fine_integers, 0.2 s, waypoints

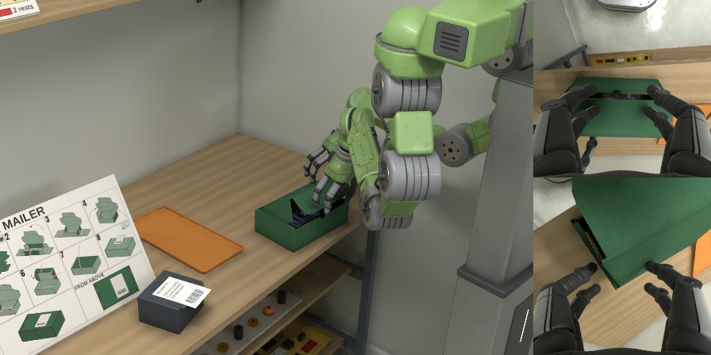R 528 -98 120, 24 30 -92, 29 88 36, 67, tips 18 -42 147, 18 40 147, -18 42 147, -18 -42 147. L 399 5 140, 23 1 -97, -4 100 0, 68, tips 18 42 147, 18 -42 147, -18 -42 147, -18 42 147. Base. Camera -657 1293 1091, 63 -62 -47, -69 -72 3
52850,-9842,12026,4984,28681,5108,6653,1825,-4216,14671,1842,4037,14701,-1842,4171,14688,-1842,-4195,14659,39875,534,14043,-617,29096,75,6784,1829,4187,14683,1842,-4197,14670,-1842,-4197,14671,-1842,4199,14654,0,0,0

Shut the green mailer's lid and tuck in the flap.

52871,-9824,11937,4884,28658,5093,6369,1825,-4239,14672,1842,3706,14723,-1842,4200,14690,-1842,-4194,14639,41126,528,12842,-602,29135,64,6816,1830,4120,14690,1842,-4227,14671,-1842,-4257,14683,-1842,4188,14664,-1,0,0
